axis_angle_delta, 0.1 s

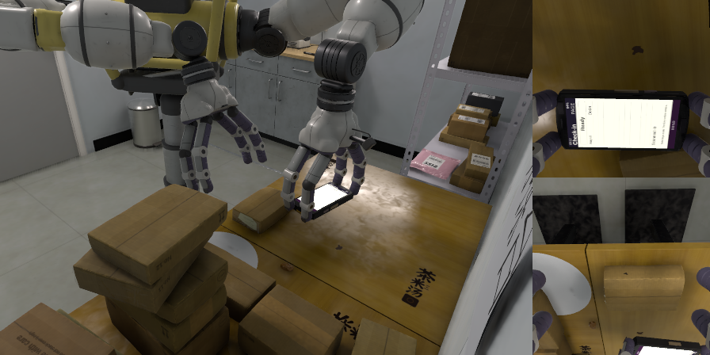R 460 282 131, 22 32 -92, -83 56 0, 189, tips 29 -107 235, 29 107 235, -29 107 235, -29 -107 235. L 511 538 103, 1 2 -100, 70 -71 -1, 159, tips 30 94 236, 29 -91 235, -29 -91 235, -29 94 234. Camera 1290 417 591, -87 -3 -50, -6 100 4

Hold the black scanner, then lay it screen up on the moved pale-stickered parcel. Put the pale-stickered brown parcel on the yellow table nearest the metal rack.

right position: 0.1 -5.4 1.3; rotation: -0.72 0.69 0.05 1.0; gripper: 18.8; thumb: 0.0 0.0 0.0; index: 0.0 0.0 0.0; middle: 0.0 0.1 0.1; ring: 0.0 0.0 0.0
left position: -1.3 -5.6 0.0; rotation: -0.18 0.07 0.98 5.8; gripper: 14.5; thumb: 0.0 -0.6 0.1; index: 0.0 1.5 0.2; middle: 0.0 1.5 0.2; ring: 0.0 -1.9 0.2
